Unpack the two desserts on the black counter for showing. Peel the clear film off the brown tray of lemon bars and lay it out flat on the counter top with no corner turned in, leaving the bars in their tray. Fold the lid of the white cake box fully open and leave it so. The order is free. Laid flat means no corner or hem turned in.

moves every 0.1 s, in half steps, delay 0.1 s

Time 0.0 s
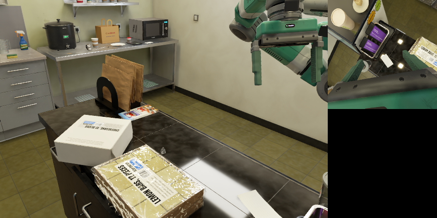C525 R566542380506592461401509507110e573522482

hold
B502500497
B508500488
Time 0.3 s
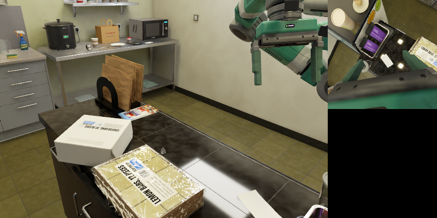C525 R565542380506592461401509507110e573522482

B517500476
B526500464
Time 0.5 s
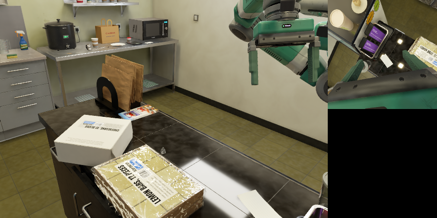C525 R561542381504592461401509510110e572522482

B534501454
B541503444
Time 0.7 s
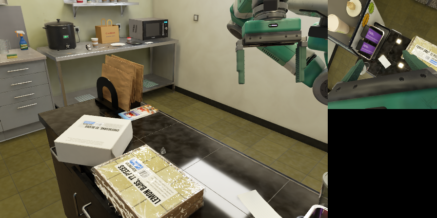C525 R552542381502592460402509517110e570522482

B548505436
B553508430
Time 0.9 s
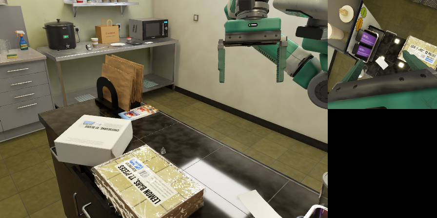C525 R540542383498592460404509526110e567522481

B556511425
B557514421
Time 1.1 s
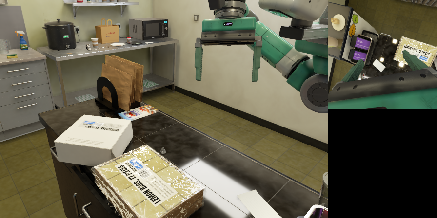C525 R526542384494592461407509536110e564522480

B557518421
B554521423
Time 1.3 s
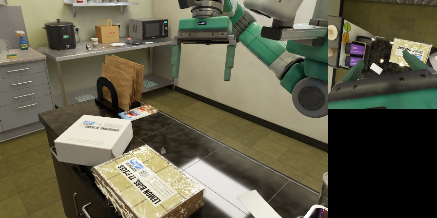C525 R512542387489592462412509547110e562522477

B551523426
B546524430
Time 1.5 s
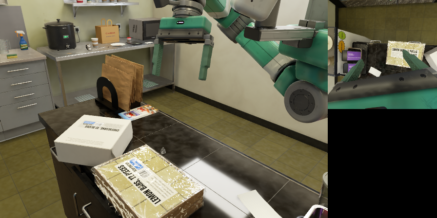C525 R501542390485592463418509557110e560522474

B539524438
B533522445
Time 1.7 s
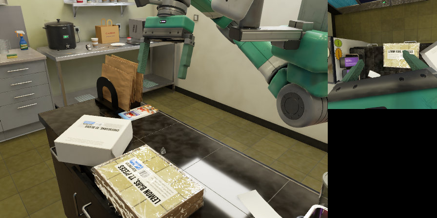C525 R492542393481592465424509564110e559522470

B526519455
B519515466
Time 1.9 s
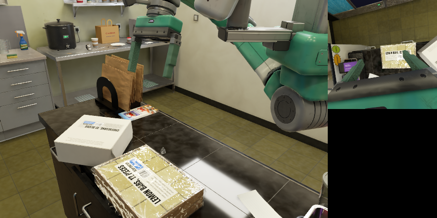C525 R487542395479592466429509570110e559522468

B512510478
B505505490
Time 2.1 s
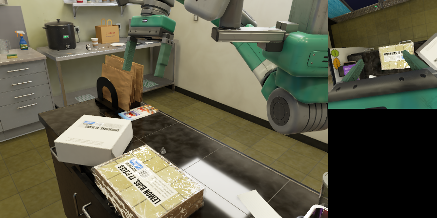C525 R484542396478592467431509572110e559522466

hold
hold
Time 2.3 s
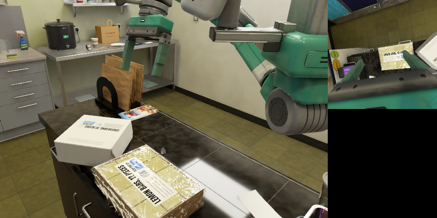C525 R484542396478592467432509573110e559522466

hold
hold
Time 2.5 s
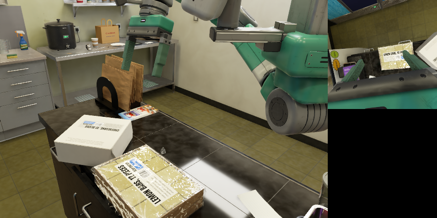C525 R484542396478592467432509572110e559522466

R490518506502496498460e478524505
R477540515504490496460e458546508
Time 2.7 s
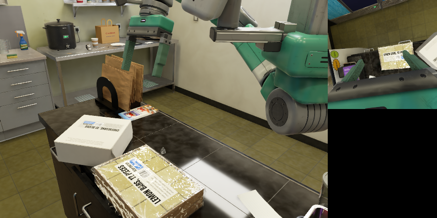C525 R483543397478592468431509572099e558523466

R463562522506482492460e448554506
R455576528508478490460
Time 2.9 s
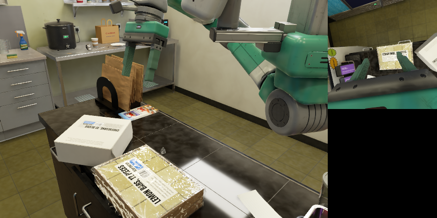C525 R480550399483593468427510568059e552529467

R451584530510476490462
R449588532510476490500
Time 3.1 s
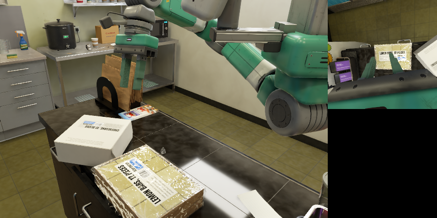C525 R475558402489595469422511562021e547533467

R448590534510476490500e455528488
R448588534510476490500e457526486
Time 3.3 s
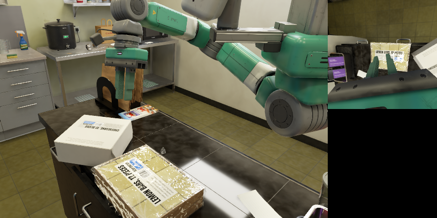C525 R469568405496596472417513555021e542537465

R448586534510476492500e451530482
R448588534510474492500
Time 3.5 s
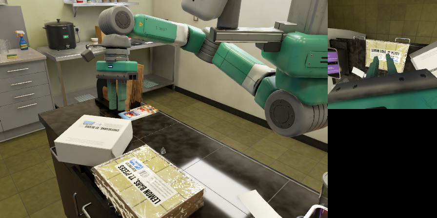C525 R464577409502597475413514548021e537540464

R448588534510474490500
R448590534510476490500
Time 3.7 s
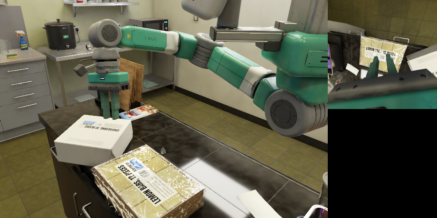C525 R458586412508597478410517539021e531545461

R448586534510476492500
R446588537512474491500
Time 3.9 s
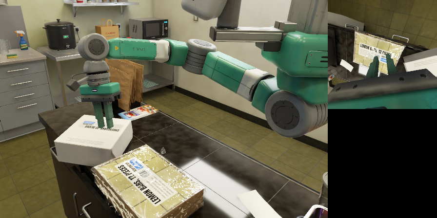C525 R453595416514597482407519532021e525549457

R446586537512476489500
R446588535510476490500
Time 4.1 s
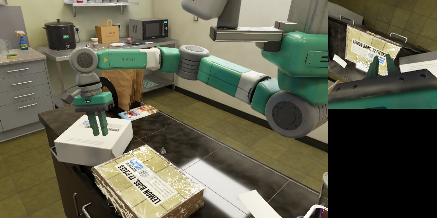C525 R447604420519597487406522524021e519553452

R448584534510476492500
R451584532510478492500
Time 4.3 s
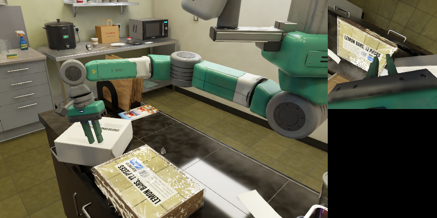C525 R442613423524597491405525517021e513557446

R463576526508482496500
R479566517506488498500
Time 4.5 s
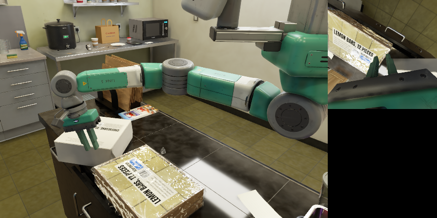C525 R438621426527596495404528511021e508561440

R492560510
R498556502
